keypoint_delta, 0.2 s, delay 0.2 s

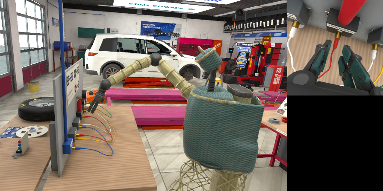R -384 553 1540, -46 88 -8, -16 0 99, 29. Base. Camera 725, 2 26 97, 100 -6 0

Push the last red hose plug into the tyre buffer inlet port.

R554456509501500501501500501 B500500500
